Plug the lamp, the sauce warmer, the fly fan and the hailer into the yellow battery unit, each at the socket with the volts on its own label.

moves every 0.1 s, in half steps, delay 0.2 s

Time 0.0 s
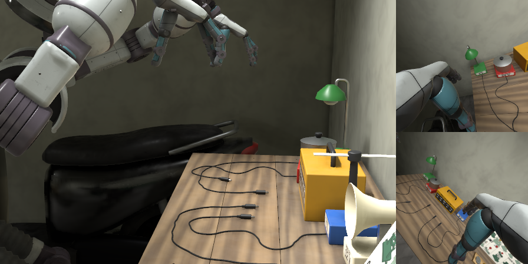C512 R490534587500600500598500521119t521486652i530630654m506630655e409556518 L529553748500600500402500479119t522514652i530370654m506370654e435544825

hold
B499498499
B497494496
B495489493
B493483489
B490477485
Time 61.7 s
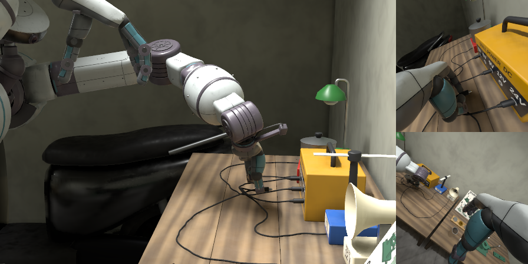C512 R454534511500600500600500501119t521486652i530630654m506630655e360556460 L540630625517598496500496400000t524458633i527431636m509445579e472548692

L500498500
hold
hold
hold
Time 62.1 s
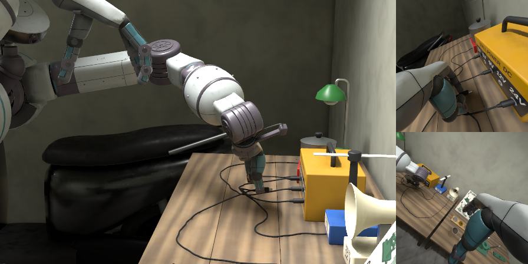C512 R454534511500600500600500501119t521486652i530630654m506630655e360556460 L540630625518598496500496400000t524458633i527431636m509445579e472548693

hold
L503502499
L514504499
L530508498
L546510495
L553510494500498500500
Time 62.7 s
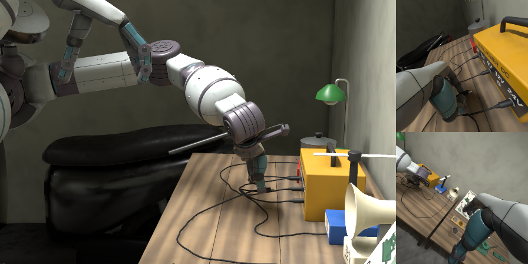C512 R454534512500600500600500501119t521486652i530630654m506630655e360556460 L543630625517598496500496400000t524458633i527431636m509445579e472549691

L551508493
L546506495e503512461
L541502495501500498500e498504465
L536500497
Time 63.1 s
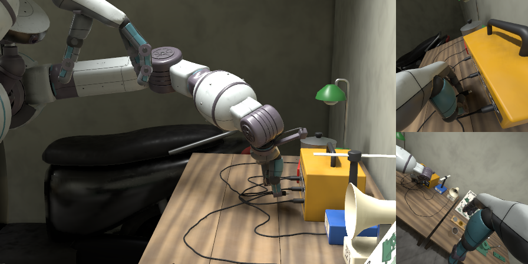C512 R454534511500600500600500501119t521486652i530630654m506630655e360556460 L554632624517599496501496400000t524458633i527431636m509445579e473553683

L527500496
L523500499
L517500498
L510500498
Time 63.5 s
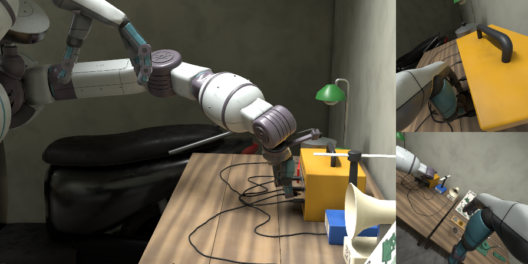C512 R454534511500600500600500501119t521486652i530630654m506630655e360556460 L560632623517598496501496400000t524458633i527431636m509445579e473555677

L507498499
L504500500
hold
hold
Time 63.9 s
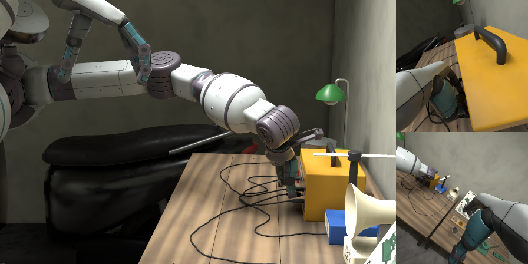C512 R454534511500600500600500501119t521486652i530630654m506630655e360556460 L561632623517598496500496400000t524457633i527431636m509445579e473555676

hold
Lt502491496i502509495m500500501
L505498498500494500500t503484493i503515491
L508500498500488500500t503480490i504519488e501518478
L511500497500486500500i504520487
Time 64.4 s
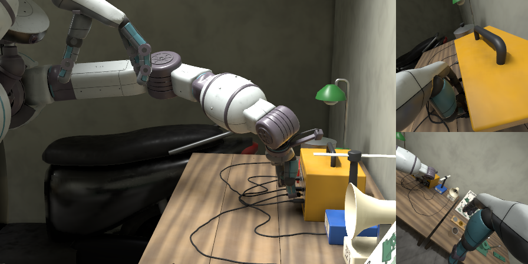C512 R454534512500600500600500501119t521486652i530630654m506630655e360556460 L561632623517598496501496400000t524457633i528431636m509445579e473556675

L513500498500490500500t504480489m500500499e500526479
L512500499500492500500e501524482
L513502500500494500500e501522482
L515502501500494500500e499518481
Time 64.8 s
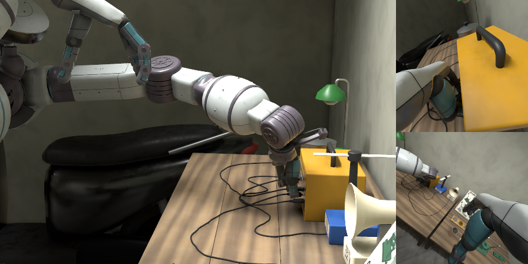C512 R453534511500600500600500501119t521486652i530630654m506630655e360556460 L562632622517598497509496400000t522456633i527431636m509445579e473560671

L518502501e498518483
hold
R504502500 L502504501500500500500
L501502503
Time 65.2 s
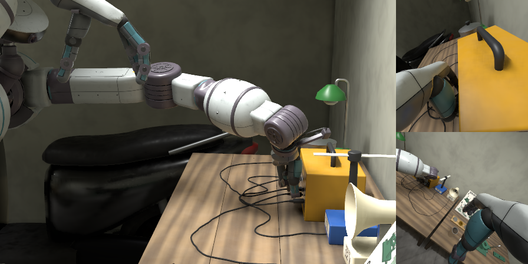C512 R453534511500600500600500501119t521486652i530630654m506630655e360556460 L563632622517598498512495401000t520455632i527431636m509445579e473563670

hold
hold
hold
hold
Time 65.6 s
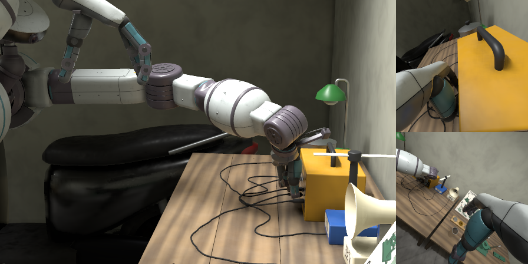C512 R454534511500600500600500501119t521486652i530630654m506630655e360556460 L563632622518598497512495401000t521456633i527431636m509445579e473563671

L502502505502508501500t504486493i503515491
L499504506502516501500t501496498i501505498e502488526
L497506505500518500500t500501500i499500500
L496506503500516500500i499499500
